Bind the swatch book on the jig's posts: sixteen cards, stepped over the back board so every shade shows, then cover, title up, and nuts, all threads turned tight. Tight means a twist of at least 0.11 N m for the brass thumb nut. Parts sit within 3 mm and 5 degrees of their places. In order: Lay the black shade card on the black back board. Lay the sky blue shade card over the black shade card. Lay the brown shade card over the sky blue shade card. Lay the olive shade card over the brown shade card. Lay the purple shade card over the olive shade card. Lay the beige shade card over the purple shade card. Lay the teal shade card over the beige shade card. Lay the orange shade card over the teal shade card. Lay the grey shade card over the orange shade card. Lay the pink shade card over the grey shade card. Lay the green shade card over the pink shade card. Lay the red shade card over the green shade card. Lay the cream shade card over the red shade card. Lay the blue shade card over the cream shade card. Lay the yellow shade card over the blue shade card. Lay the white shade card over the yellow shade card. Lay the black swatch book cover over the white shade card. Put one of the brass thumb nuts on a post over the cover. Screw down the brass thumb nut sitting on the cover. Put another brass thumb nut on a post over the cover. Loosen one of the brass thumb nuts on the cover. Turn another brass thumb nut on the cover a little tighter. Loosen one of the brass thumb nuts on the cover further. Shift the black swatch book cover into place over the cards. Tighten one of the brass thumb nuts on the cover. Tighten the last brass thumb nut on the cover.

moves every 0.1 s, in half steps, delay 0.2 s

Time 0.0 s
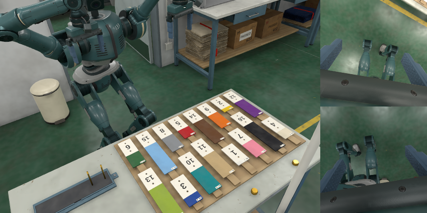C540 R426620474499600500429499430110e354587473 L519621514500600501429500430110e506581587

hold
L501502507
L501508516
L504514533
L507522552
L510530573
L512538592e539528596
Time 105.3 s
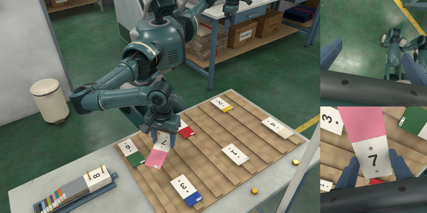C540 R491670396501600500410500543055e425636426 L591648589500600501453500412110e568627652

R375498456499538502500e441460566
R373498455499540502500e450456563
R381498459499538502500e466474548
R388502462499534502500
R405506467499528502500
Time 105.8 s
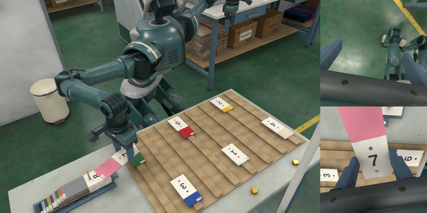C540 R461670386500600500428500569055e412629439 L591648589500600501453500412110e568627652

R420508474497524501500
R439512480499518502500
R458516486500512500500
R477516492500506500500
R491508496
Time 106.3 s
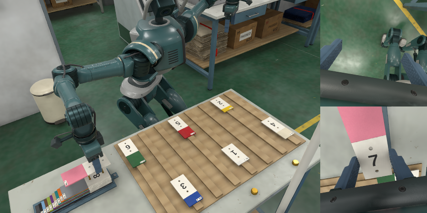C540 R439673378500600500446500584055e408627446 L591648589500600501453500412110e568627652

hold
hold
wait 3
R502504501
R502508501
R500510500
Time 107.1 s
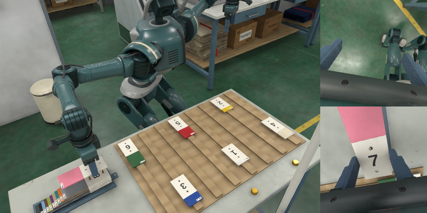C540 R438674378500600500447500585055e407628446 L591648589500600501453500412110e568627652

R500510500
R500510500
R499512502
hold
R500502500
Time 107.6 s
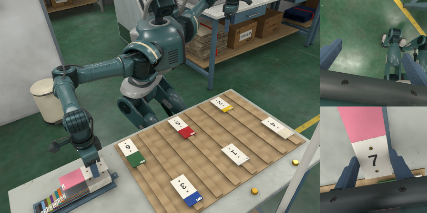C540 R438677378500600500447500585055e407628446 L591648589500600501453500412110e568627652

hold
hold
R500512500
R500526500e497512503
R498536499
R498538499
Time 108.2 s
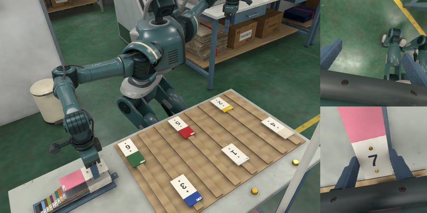C540 R438678378500600500447500585055e407628446 L591648589500600501453500412110e568627652

R500526500
R500512500500500500511
hold
hold
hold
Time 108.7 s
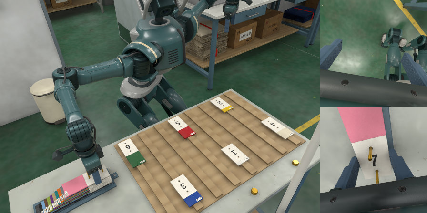C540 R438686378500600500447500585061e407630446 L591648589500600501453500412110e568627652

R500498500
R500490500
R502476501
R502458501
R503444503500496500500
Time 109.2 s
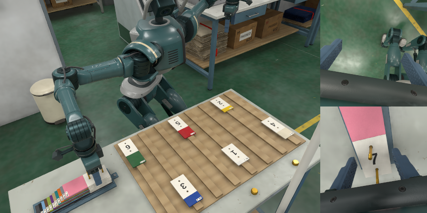C540 R438684378500600500447500585066e407630446 L591648589500600501453500412110e568627652

R512444518500480500500
R522454536500462500500e491500516
R529470548500450500500e486506522
R535484555502444501500e485508524
R537496560502440501500
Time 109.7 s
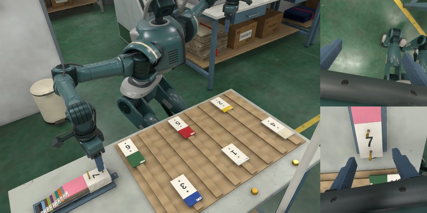C540 R442671384500600499428500569066e405628449 L591648589500600501453500412110e568627652

R539502561502440501500
R535506559503442499500
R537510560503442499500
R537514560503440499500
R536520557500440500500e494516513
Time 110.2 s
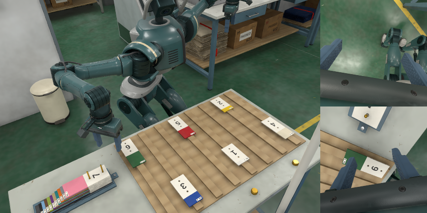C540 R452671400500600500402500522066e402629455 L591648589500600501453500412110e568627652

R531528553500442500500e494518513
R528534547502444501500e496514509
R523540538503450499500e496512509
R516542524501456498500e496510509
R509540515500462500500e498508505
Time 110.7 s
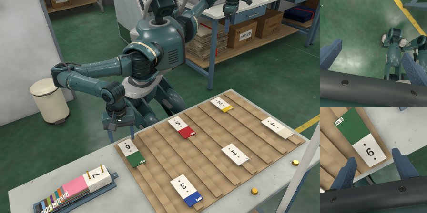C540 R460679414500600500405500470066e400633459 L591648589500600501453500412110e568627652

R505534509502470501500e497508503
R503526503502480501500
R501520503500488500500
R500510500500494500500
R500502500
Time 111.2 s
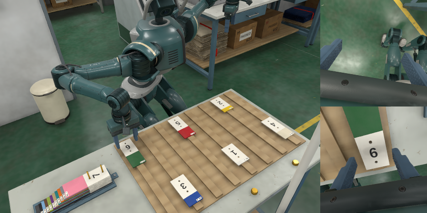C540 R461687416500600500415500447066e400635460 L591648589500600501453500412110e568627652

R500500500
hold
R500502500
R500514500
R502526501
R502530501
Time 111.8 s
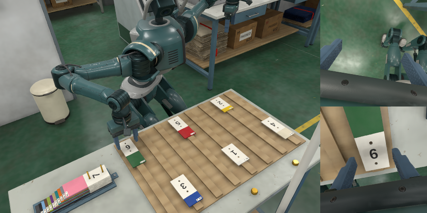C540 R461688416500600500415500447066e400635460 L591648589500600501453500412110e568627652

R500526500
R499518502
R500508500498500499460
R500502500500500500460
R500500500500500500460
